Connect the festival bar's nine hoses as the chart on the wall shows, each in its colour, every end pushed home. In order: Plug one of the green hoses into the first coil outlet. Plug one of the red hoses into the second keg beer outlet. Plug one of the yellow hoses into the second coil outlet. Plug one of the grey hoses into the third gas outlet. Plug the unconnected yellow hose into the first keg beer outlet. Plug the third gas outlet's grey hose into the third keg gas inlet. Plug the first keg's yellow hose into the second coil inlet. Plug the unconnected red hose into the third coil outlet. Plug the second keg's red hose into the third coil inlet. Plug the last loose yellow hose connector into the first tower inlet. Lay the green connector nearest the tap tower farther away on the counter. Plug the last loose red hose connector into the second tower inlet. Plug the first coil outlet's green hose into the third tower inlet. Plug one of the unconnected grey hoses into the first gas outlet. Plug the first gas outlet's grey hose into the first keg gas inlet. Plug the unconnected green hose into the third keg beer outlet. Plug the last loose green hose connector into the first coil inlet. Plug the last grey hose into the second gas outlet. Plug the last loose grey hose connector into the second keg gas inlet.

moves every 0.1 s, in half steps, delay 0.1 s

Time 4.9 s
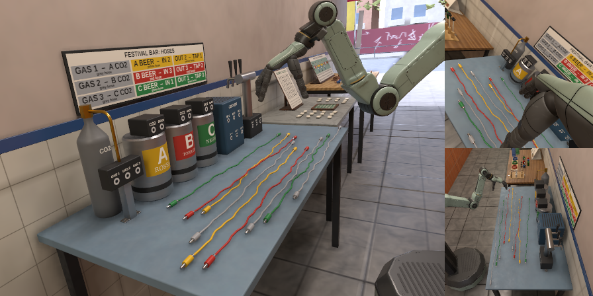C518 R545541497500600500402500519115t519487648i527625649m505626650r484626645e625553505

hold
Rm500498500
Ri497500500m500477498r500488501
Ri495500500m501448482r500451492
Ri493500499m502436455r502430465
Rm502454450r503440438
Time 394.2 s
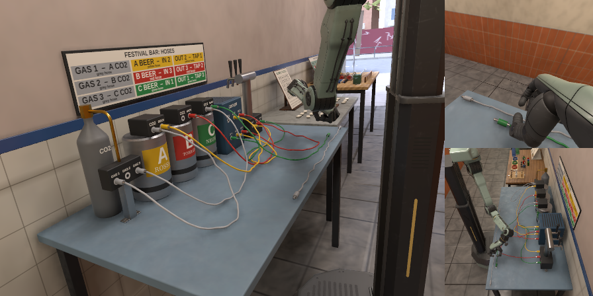C518 R628606644523590537586498450008t522537629i523576631m508552589r487548580e591556549

R500536500e500542500
R500522500e500536500
hold
hold
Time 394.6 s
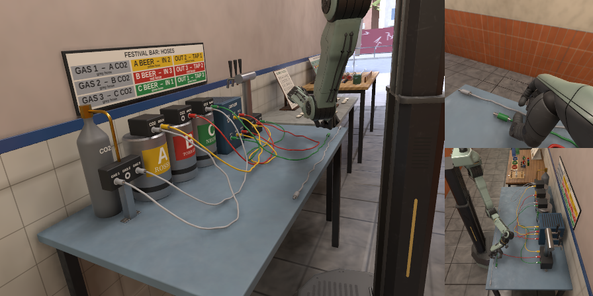C518 R628613644523590537586498450008t522537629i523576631m508552589r487548580e591565549

hold
hold
hold
R499510498
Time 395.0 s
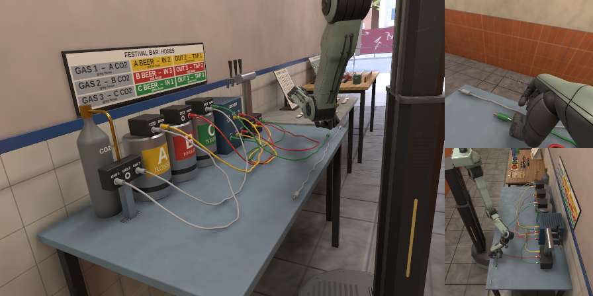C518 R628613644523590537586498450008t522537629i523576631m508552589r487548580e591565549

R499520498500498500500
R499522498
R500516500
R500510500
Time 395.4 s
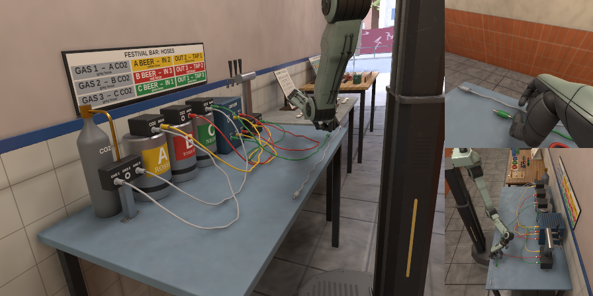C518 R628617644523590537587498451008t522537629i523576631m508552589r487548580e591565549

R500506500
hold
hold
hold
R505510511499500498500
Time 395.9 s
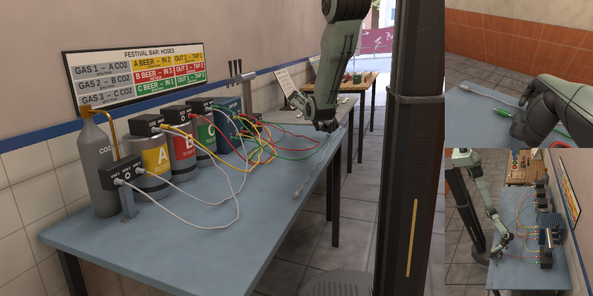C518 R628618644523590537587498451008t522537629i523576631m508552589r487548580e591565549

R511520522498500497500
R514530527497500495500
R517534527497498492500
R513532522
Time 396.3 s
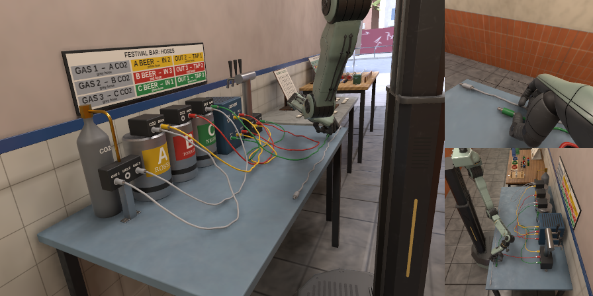C518 R630622648525590536587496451008t522537629i523576631m508552589r487548580e591562554

R508526514499500498500
R505518507
R502514503
hold
